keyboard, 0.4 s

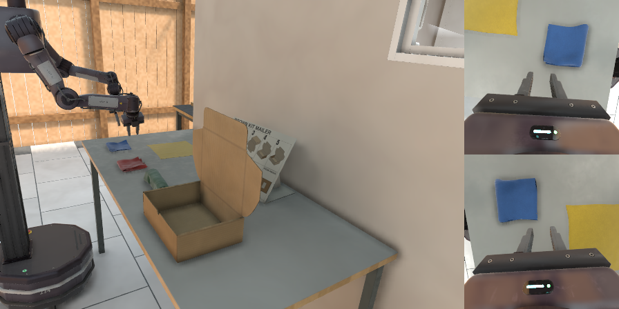R -516 550 1756, -12 91 39, 85 -11 52, 34. L -626 547 1926, 29 92 -28, -84 10 -53, 35. Base. Camera 1461, 2 34 94, 100 -6 0

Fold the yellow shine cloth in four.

R> a2 r1 L> a2 r1 B 15 -10 0.0
